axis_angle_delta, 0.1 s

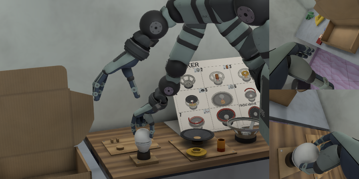R 472 -277 101, 0 1 -100, 87 -50 -1, 34, tips 13 8 105, 13 72 105, 5 37 55, -9 35 49. L 526 67 337, 0 0 -100, -100 0 0, 81, tips 13 10 103, 18 -89 104, 3 -89 105, -11 -90 102. Base. Camera 438 1157 645, 4 -96 -26, -100 -3 -3

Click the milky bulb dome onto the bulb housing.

right position: 0.0 0.0 -0.6; rotation: -0.29 -0.95 0.09 0.1; gripper: 1.9; thumb: 0.0 0.7 0.0; index: 0.0 -0.7 0.0; middle: 0.0 0.0 0.1; ring: 0.0 -0.1 0.1
left position: -0.1 0.0 0.0; rotation: 0.03 -1.00 0.00 0.1
